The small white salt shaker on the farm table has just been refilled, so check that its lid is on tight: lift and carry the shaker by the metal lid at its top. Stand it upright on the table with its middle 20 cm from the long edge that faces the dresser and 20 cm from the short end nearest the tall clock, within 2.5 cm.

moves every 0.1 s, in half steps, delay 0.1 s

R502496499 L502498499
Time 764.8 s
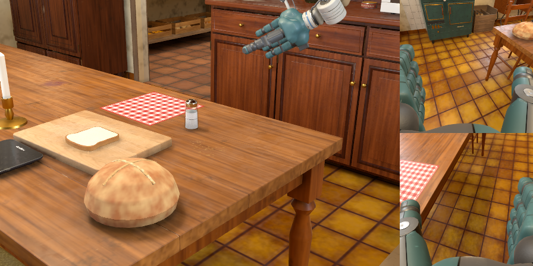C523 R546592671419550532541508591156t500404681i543593684m514593684r486593684l457593684e639511703 L659576426412529462458494591156t500597680i543407683m514407683r486407683l457407683e775565510

R496494493499492502500t500506500i500494500m500494500r500494500l500494500
R485492483497478505500t500511500i500489500m500489500r500489500l500489500
R471492471495464505500t500511500i500489500m500489500r500489500l500489500
R457490456493452506500t500510499i500489500m500489500r500489500l500489500
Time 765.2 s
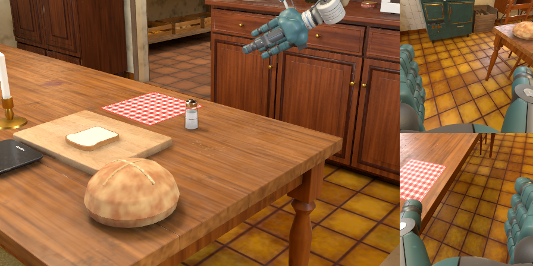C523 R543592668415548523531510595149t500410682i543586684m514586684r486586684l457586684e639509704 L659576426412529462458494591156t500597680i543407683m514407683r486407683l457407683e774565510

R445488443491444505500t500509499i500489500m500489500r500489500l500489500
R438488434492440500500t500510499i500489500m500489500r500489500l500489500
R436490424495440495500t500510499i500490499m500490499r500490499l500490499
R433490415495444491500t500510499i500490499m500490499r500490499l500490499
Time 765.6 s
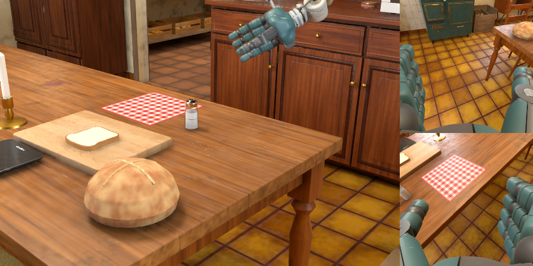C523 R530590655413547484490516598126t500421681i543573684m514573684r486573684l457573684e633501704 L659576426412529462458494591156t500597680i543407683m514407683r486407683l457407683e774565510

R434492412501450487500t500511500i500491500m500491500r500491500l500491500
R438492409504454484500t500505500i500495500m500495500r500495500l500495500 L504496501
R454492424505466486500t500505500i500496500m500496500r500496500l500496500
R473492454506480490500t500501500i500499500m500499500r500499500l500499500
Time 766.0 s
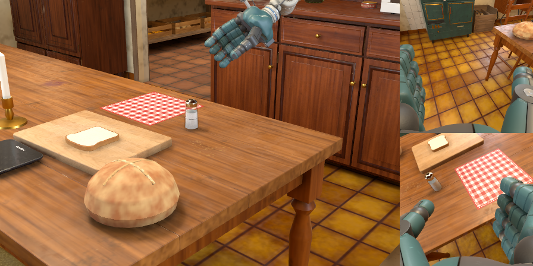C523 R516590635430555455458518589108t500430680i543564684m514564684r486564684l457564684e621502698 L659576426413529462458494591156t500597680i543407683m514407683r486407683l457407683e775565510

R487494475505490495500t500507500i500497500m500497500r500497500l500497500
R488494480505494496500t500502500i500499500m500499500r500499500l500499500
R488496478505496495500t500505500i500498500m500498500r500498500l500498500
R487496477505494495500t500501500i500501500m500501500r500501500l500501500 L502498499
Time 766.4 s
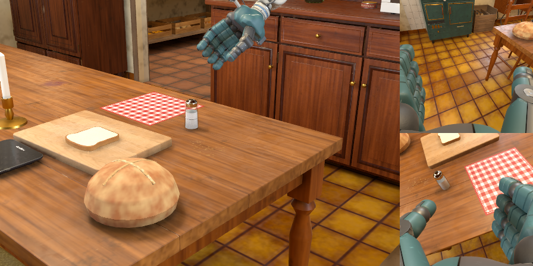C523 R512590628436560451451518585103t500434680i543562683m514562683r486562683l457562683e616505694 L660576426412529462458494591156t500597680i543407683m514407683r486407683l457407683e775565510

R489496474505492495500i500501500m500501500r500501500l500501500
R486498464507492494500
R474500437514488490500
R465504410521486486500
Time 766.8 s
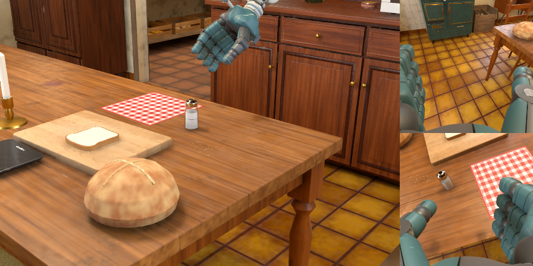C523 R508591621443565451447516583102t500434680i543563683m514563683r486563683l457563683e613509690 L659576426412529462458494591156t500597680i543407683m514407683r486407683l457407683e775565510

R462506399525490485500
R465508398527496484500
R473508404527502486500
R483508416525506491500
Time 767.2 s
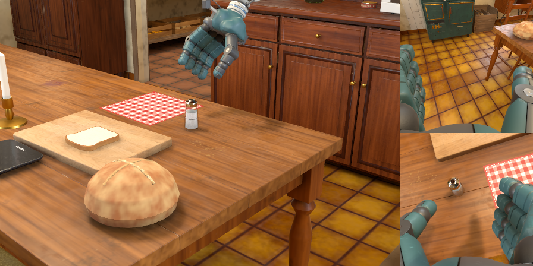C523 R500594600454579460443508582102t500434680i543563683m514563683r486563683l457563683e602524671 L659576426413530462458494591156t500597680i543407683m514407683r486407683l457407683e775565510

R493508436519506495500
R498506457513504496500
R501500481508502498500
hold
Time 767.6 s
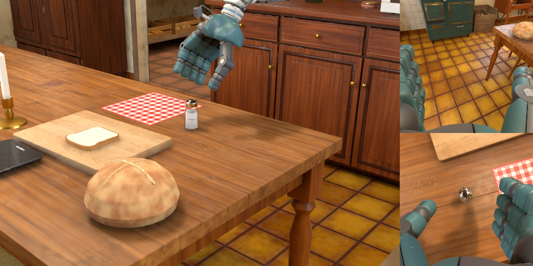C523 R498597587457586473447500585102t500434680i543563683m514563683r486563683l457563683e596534652 L659576426413529462458494591156t500597680i543407683m514407683r486407683l457407683e775565511

R504496501
hold
R501500498t500504500i500496500m500496500r500496500l500496500
R496514495t500510500i500490500m500490500r500490500l500490500
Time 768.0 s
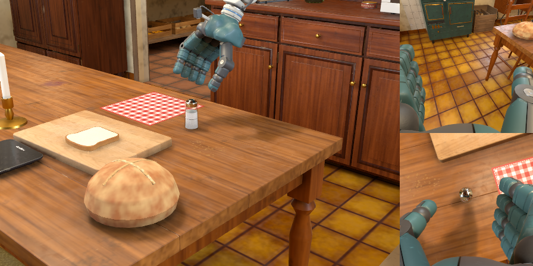C523 R498597587457586473447500585102t500434680i543563683m514563683r486563683l457563683e596534651 L659576426412529462458494591156t500597680i543407683m514407683r486407683l457407683e775565511

R489530491t500512500i500488500m500488500r500488500l500488500
R484542488t500512500i500488500m500488500r500488500l500488500
R484544486t500512500i500488500m500488500r500488500l500488500
R484538488t500512500i500488500m500488500r500488500l500488500
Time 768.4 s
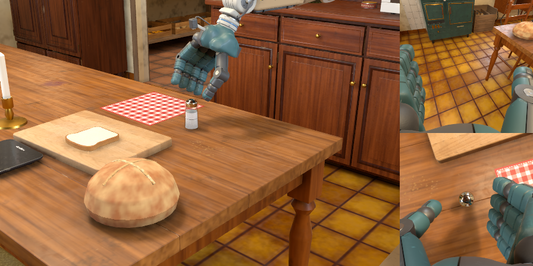C523 R495605585457586473447500585080t500445680i543551683m514551683r486551683l457551683e595537644 L659576426412529462458494591156t500597680i543407683m514407683r486407683l457407683e775565511

R487530489t500512500i500488500m500488500r500488500l500488500
R492520494t500512500i500488500m500488500r500488500l500488500
R497510497t500512500i500488500m500488500r500488500l500488500
Rt500512500i500488500m500488500r500488500l500488500
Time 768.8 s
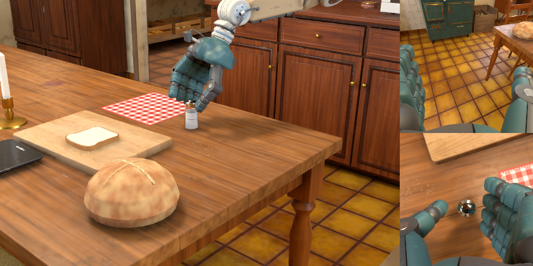C523 R492612583457586473447500585055t500456681i543537684m514537684r486537684l457537684e594538636 L659576426412529462458494591156t500597680i543407683m514407683r486407683l457407683e775565511

Rt500512500i500488500m500488500r500488500l500488500
Rt500512500i500488500m500488500r500488500l500488500
Rt500513500i500495500m500495500r500495500l500495500
Rt500511500i500495500m500495500r500500499l500495500
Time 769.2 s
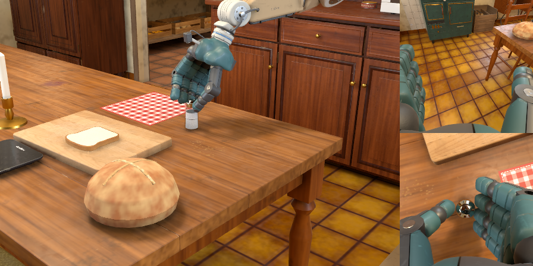C523 R492612582457586473447500585029t500468681i543523684m514523684r486523684l457523684e594539635 L659576426412529462458494591156t500597680i543407683m514407683r486407683l457407683e775565511

Rt500505498i500498499m500498499r500498499l500498499
Rt500513495i500494498m500494498r500493498l500494498
Rt500521490i500490496m500490496r500489496l500490496
Rt500522490
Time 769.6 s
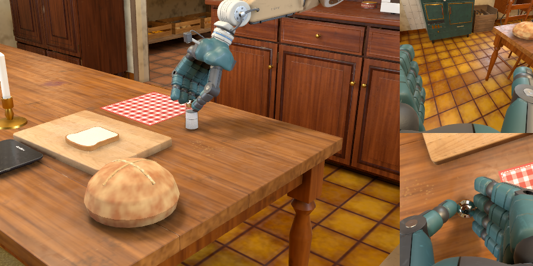C523 R492612582457586473447500585025t500472680i543523684m514523684r486523684l457523684e594539635 L659576426412529462458494591156t500597680i543407683m514407683r486407683l457407683e775565511

Rt500523491i500488496m500487496r500486496l500488496
R504492501t500522492
R504490501t500521492
R504490501
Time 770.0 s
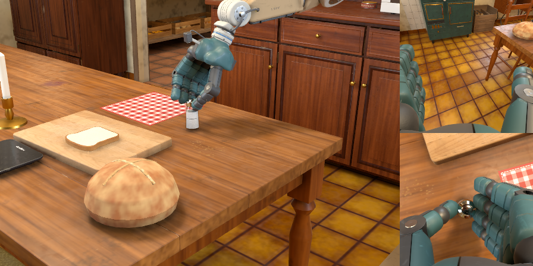C523 R492612583457586473447500585023t500473679i543522684m514522683r486522684l457522683e594539635 L659576426412529462458494591156t500597680i543407683m514407683r486407683l457407683e775565511

hold
hold
R506478500
R510458497
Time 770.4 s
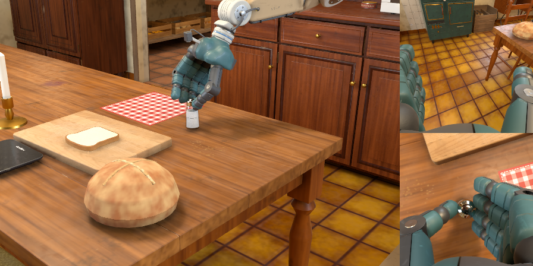C523 R492611583457586473447500585023t500473679i543522684m514522684r486522684l457522684e594539636 L659576426412529462458494591156t500597680i543407683m514407683r486407683l457407683e775565511

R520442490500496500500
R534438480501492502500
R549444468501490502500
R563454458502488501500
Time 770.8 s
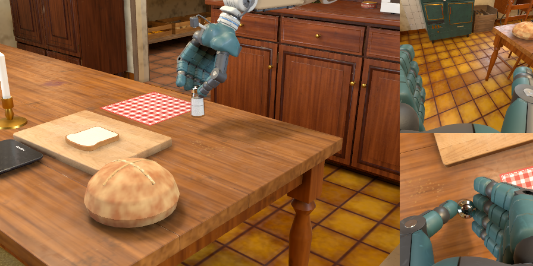C523 R497600579457586472444499583023t500473679i543522684m514522684r486522684l457522684e595537642 L659576426412529462458494591156t500597680i543407683m514407683r486407683l457407683e775565511

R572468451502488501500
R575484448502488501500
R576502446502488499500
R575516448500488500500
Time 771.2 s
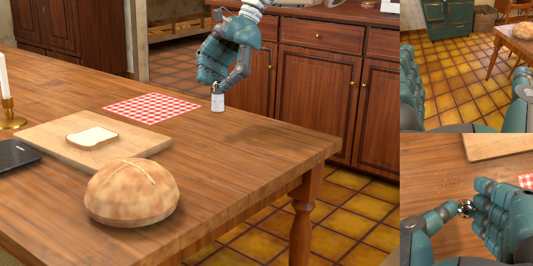C523 R511595569458586470437496578023t500473679i543522684m514522684r486522684l457522684e599541646 L659576426412529462458494591156t500597680i543407683m514407683r486407683l457407683e775565511

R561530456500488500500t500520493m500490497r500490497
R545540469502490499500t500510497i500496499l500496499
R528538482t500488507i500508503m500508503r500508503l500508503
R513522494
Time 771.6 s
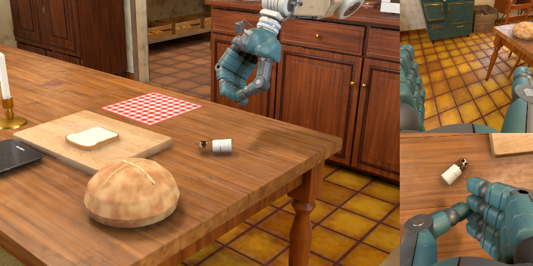C523 R523603560460586468432495573000t500493672i543511680m514511680r486511680l457511680e606549642 L659576426412529462458494591156t500597680i543407683m514407683r486407683l457407683e775565511

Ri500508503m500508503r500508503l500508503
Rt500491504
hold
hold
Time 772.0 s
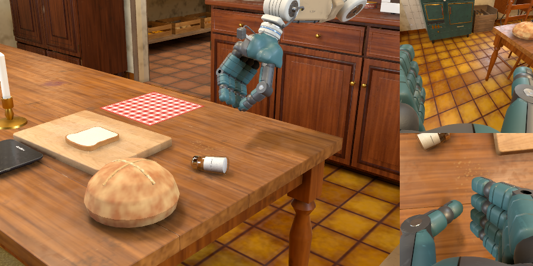C523 R523605560460586468432495573013t500480679i543519683m514519683r486519683l457519683e607551641 L659576426412529462458494591156t500597680i543407683m514407683r486407683l457407683e775565511

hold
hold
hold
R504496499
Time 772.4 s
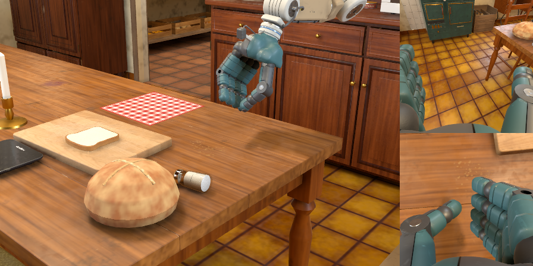C523 R523605560460586468432495573015t500478680i543519683m514519683r486519683l457519683e607550641 L659576426412529462458494591156t500597680i543407683m514407683r486407683l457407683e775565511

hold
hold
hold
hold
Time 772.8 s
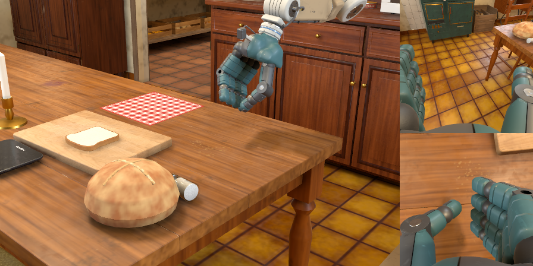C523 R524605560460586468432495573015t500478680i543519683m514519683r486519683l457519683e608551641 L659576426412529462458494591156t500597680i543407683m514407683r486407683l457407683e775565511

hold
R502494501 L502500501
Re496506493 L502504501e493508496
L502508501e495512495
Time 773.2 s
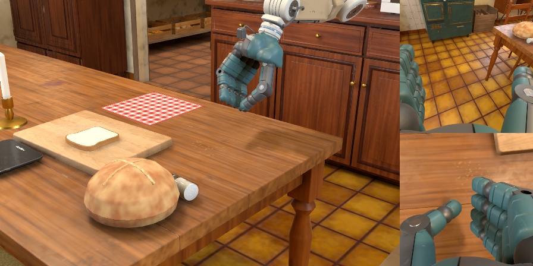C523 R524605560460586468432495573015t500478680i543519683m514519683r486519683l457519683e607551641 L659577426412529462458494591156t500597680i543407683m514407683r486407683l457407683e775566511

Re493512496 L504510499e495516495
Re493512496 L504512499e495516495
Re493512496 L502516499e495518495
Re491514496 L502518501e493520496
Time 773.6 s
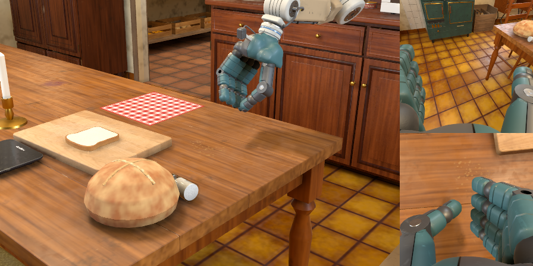C523 R524605560460586468432495573015t500478680i543519683m514519683r486519683l457519683e606553642 L659580426412529462458494591156t500597680i543407683m514407683r486407683l457407683e775569511

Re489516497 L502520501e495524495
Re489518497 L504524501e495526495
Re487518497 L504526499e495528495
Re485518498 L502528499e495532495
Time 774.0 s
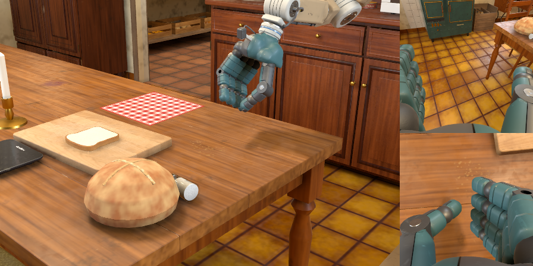C523 R524605560460586468432495573015t500478680i543519683m514519683r486519683l457519683e605556643 L659585426412529462458494591156t500597680i543407683m514407683r486407683l457407683e775574511

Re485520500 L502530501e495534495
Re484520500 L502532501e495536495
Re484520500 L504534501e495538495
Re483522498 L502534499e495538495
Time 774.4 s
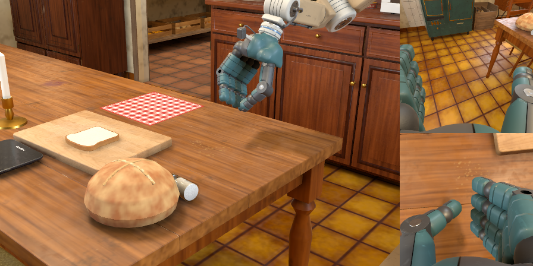C523 R524605560460586468432495573015t500478680i543519683m514519683r486519683l457519683e602559645 L659593426412529462458494591156t500597680i543407683m514407683r486407683l457407683e775581511

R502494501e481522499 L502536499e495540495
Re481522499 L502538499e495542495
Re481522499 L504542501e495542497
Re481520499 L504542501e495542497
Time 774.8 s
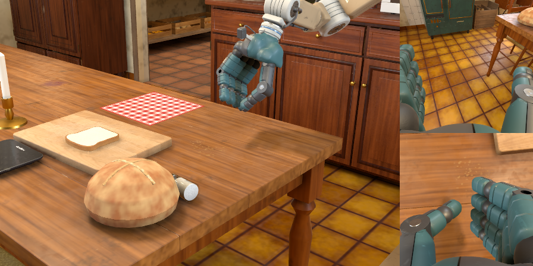C523 R524605560460586468432495573015t500478680i543519683m514519683r486519683l457519683e598563647 L659602426412529462458494591156t500597680i543407683m514407683r486407683l457407683e775589510

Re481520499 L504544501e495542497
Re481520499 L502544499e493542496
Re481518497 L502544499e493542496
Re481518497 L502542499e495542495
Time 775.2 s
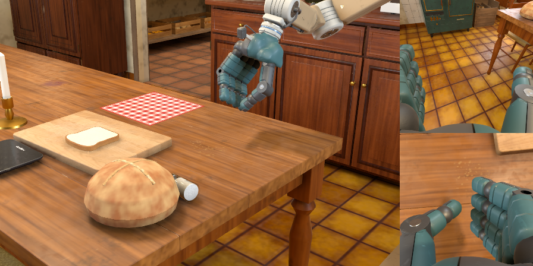C523 R523604560460586468432495573015t500478680i543519683m514519683r486519683l457519683e594567649 L659612426412529462458494591156t500597680i543407683m514407683r486407683l457407683e775599511

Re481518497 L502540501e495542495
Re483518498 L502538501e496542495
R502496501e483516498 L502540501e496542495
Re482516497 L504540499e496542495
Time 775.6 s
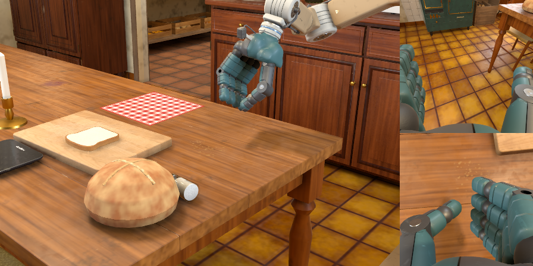C523 R524604560460586468432495573015t500478680i543519683m514519683r486519683l457519683e590569650 L659621426412529462458494591156t500597680i543407683m514407683r486407683l457407683e775608510

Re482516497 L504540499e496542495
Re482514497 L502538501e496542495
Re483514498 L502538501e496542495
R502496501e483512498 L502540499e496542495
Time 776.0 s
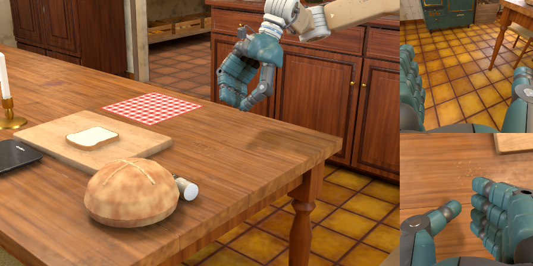C523 R524604560460586468432495573015t500478680i543519683m514519683r486519683l457519683e586571652 L659630426412529462458494591156t500597680i543407683m514407683r486407683l457407683e776617510

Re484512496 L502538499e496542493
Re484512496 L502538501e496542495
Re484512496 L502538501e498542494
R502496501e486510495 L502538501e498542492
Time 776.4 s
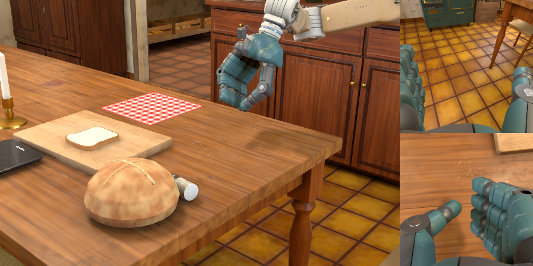C523 R523604560460586468432495573015t500478680i543519683m514519683r486519683l457519683e583571653 L659639426412529462458494591156t500597680i543407683m514407683r486407683l457407683e776626509

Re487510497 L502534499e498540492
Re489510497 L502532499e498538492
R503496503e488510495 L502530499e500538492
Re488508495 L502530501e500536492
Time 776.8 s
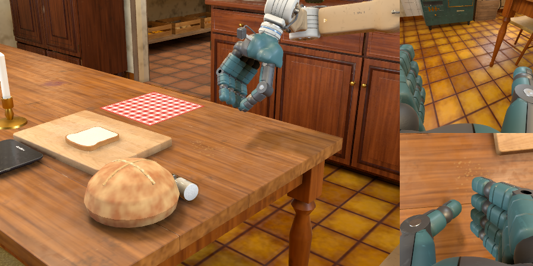C523 R523604560460586468432495573015t500478680i543519683m514519683r486519683l457519683e581571654 L659647426412529462458494591156t500597680i543407683m514407683r486407683l457407683e777634509

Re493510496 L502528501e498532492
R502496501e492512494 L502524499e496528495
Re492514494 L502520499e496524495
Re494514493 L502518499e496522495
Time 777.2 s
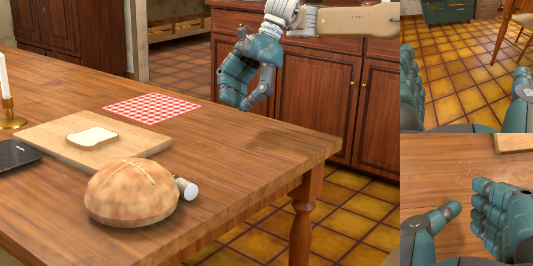C523 R523604560460586468432495573015t500478680i543519683m514519683r486519683l457519683e579570655 L659653426412529462458494591156t500597680i543407683m514407683r486407683l457407683e778641508

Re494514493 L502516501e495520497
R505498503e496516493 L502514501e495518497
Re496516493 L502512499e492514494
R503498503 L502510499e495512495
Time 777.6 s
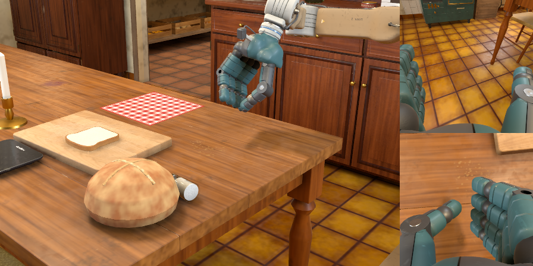C523 R524605560460586468432495573015t500478680i543519683m514519683r486519683l457519683e579569656 L659657426412529462458494591156t500597680i543407683m514407683r486407683l457407683e778645507

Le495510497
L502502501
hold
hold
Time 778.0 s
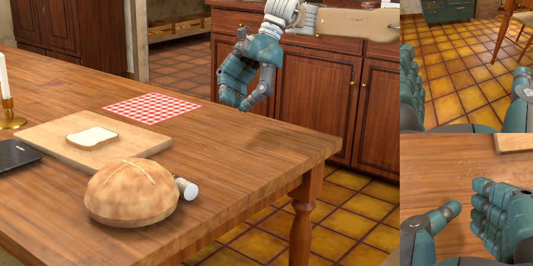C523 R523605560460586468432495573015t500478680i543519683m514519683r486519683l457519683e579568656 L659658426412529462458494591156t500597680i543407683m514407683r486407683l457407683e779647507

hold
R496494485t500494500i500506500m500506500r500506500l500506500
R487490462499500502500t500488500i500512500m500512500r500512500l500512500
R477490440495500505500t500483500i500516500m500516500r500516500l500516500
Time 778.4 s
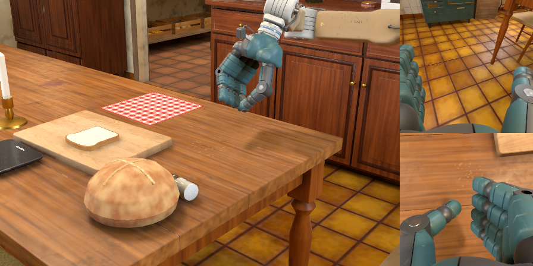C523 R522604558460586468432496573019t500476680i543521683m514521683r486521683l457521683e578571654 L660658426412529462458494591156t500597680i543407683m514407683r486407683l457407683e779647507

R473490426492498508500t500480500i500518500m500518500r500518500l500518500
R470488415489498511500t500480500i500518500m500518500r500518500l500518500
R466486406485500514500
R463488402485500514500
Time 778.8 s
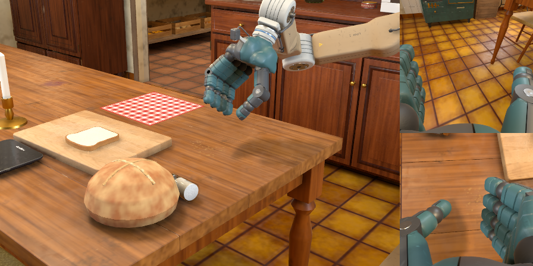C523 R516602541456581462431497572058t500458680i543541683m514541683r486541683l457541683e573589634 L659659426413529462458494591156t500597680i543407683m514407683r486407683l457407683e779647507

R463492402485500514500
R463494402485500514500
R463496402485500514500
R463498402483498515500
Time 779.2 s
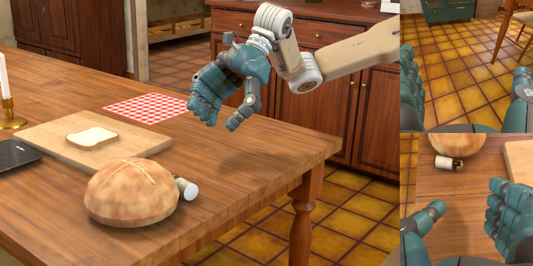C523 R507602519450573454431498572069t500451680i543546683m514546683r486546683l457546683e573599612 L659659426413529461458494591156t500597680i543407683m514407683r486407683l457407683e779647507

R463500402483498515500
R461502403483500515500
R463504404485500514500
R468506415487500514500
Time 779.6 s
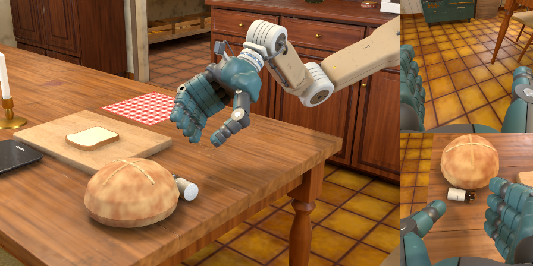C523 R498603498444563446430499571069t500451680i543546683m514546683r486546683l457546683e577603593 L659659426413529461458494591156t500597680i543407683m514407683r486407683l457407683e779647507

R473504431487500514500
R478502450491500511500
R485502467491502507500
R493498483
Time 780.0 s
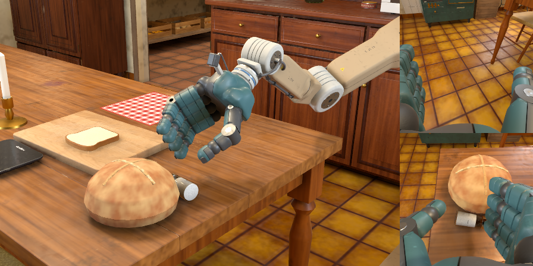C523 R493604483441555441429499571069t500451680i543546683m514546683r486546683l457546683e580602581 L659659426412529462458494591156t500597680i543407683m514407683r486407683l457407683e779647507

hold
hold
hold
hold
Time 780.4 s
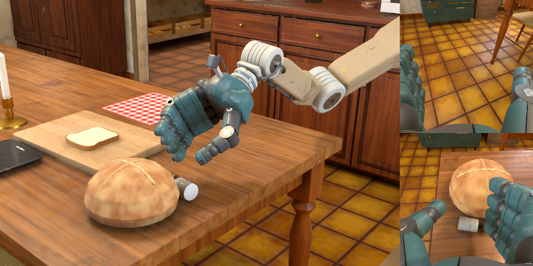C523 R492604482440553441430500571069t500451680i543546683m514546683r486546683l457546683e581602579 L659659426412529462458494591156t500597680i543407683m514407683r486407683l457407683e779647507

R501496502
R498498501
R496498499
R495500497
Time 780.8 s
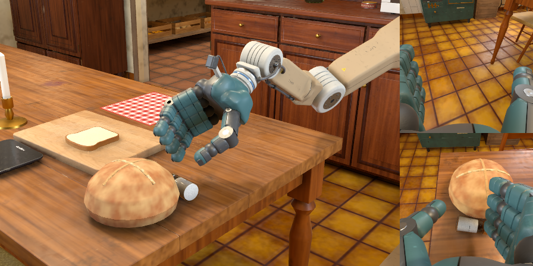C523 R491605482440553441430500571069t500451680i543546683m514546683r486546683l457546683e581602579 L659659426412529462458494591156t500597680i543407683m514407683r486407683l457407683e779647507

R495500495
R495502495
R495502497
R496502499
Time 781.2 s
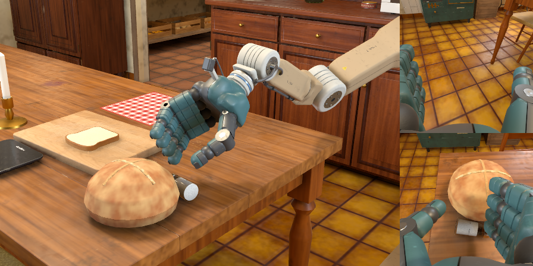C523 R490606481440554441430500571069t500451680i543546683m514546683r486546683l457546683e581601578 L659659426412529462458494591156t500597680i543407683m514407683r486407683l457407683e779647507

R495502497
R495502497
R495502497
R496502499
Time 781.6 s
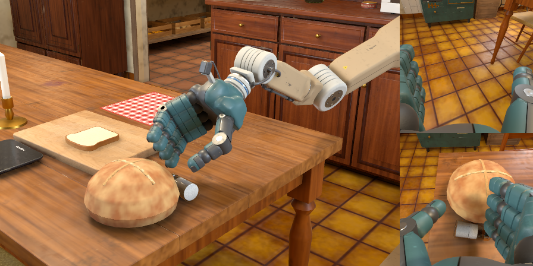C523 R488607480440553441430500571069t500451680i543546683m514546683r486546683l457546683e581600576 L659659426412529462458494591156t500597680i543407683m514407683r486407683l457407683e779647507

R498504499
R498504499
R498506499
R498504501
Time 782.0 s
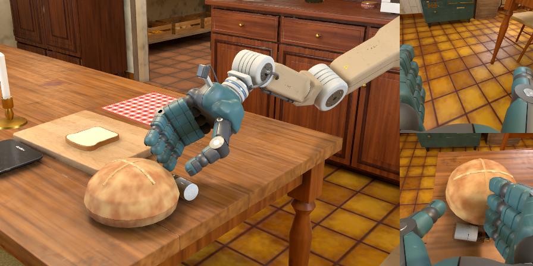C523 R487609479440553441430500571069t500451680i543546683m514546683r486546683l457546683e581599575 L659659426412529462458494591156t500597680i543407683m514407683r486407683l457407683e779647507

R498506501
R501506502
R502508501
R502506501
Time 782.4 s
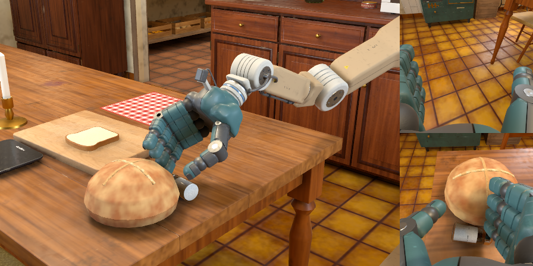C523 R486611478440553441430500571069t500451680i543546683m514546683r486546683l457546683e581599575 L659659426412529462458494591156t500597680i543407683m514407683r486407683l457407683e779647507

R501506502
R502504501
R502496501
hold
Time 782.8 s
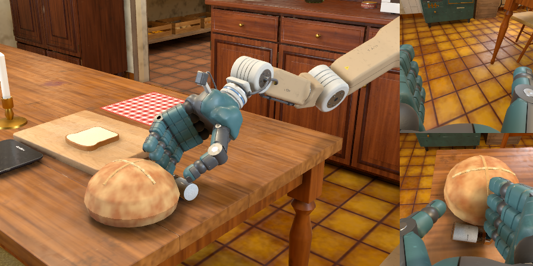C523 R486612478439553441430499571069t500451680i543546683m514546683r486546683l457546683e582600575 L660659426412529462458494591156t500597680i543407683m514407683r486407683l457407683e779647507

hold
hold
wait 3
R503498503
R505500505r500500501
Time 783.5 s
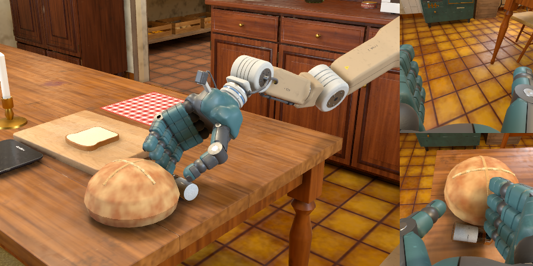C523 R486612478440553441430500571069t500451680i543546683m514546683r486546683l457546683e582600575 L659659426412529462458494591156t500597680i543407683m514407683r486407683l457407683e779647507

R508502506l500500501
R508502506
R505502505
R503504503l500499500
